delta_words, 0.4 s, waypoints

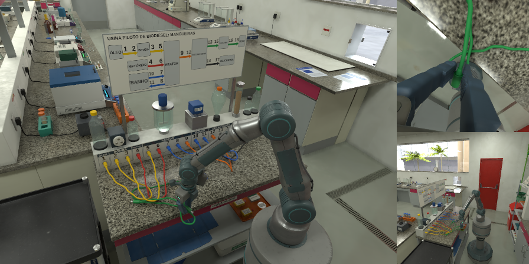R -12 909 759, -2 100 5, 61 -3 79, 15. Base. Camera 962, 2 55 83, 100 -4 0

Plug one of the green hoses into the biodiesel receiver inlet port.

R left 23 up 79 tipnear 8 cw 23 tipright 6 close 15
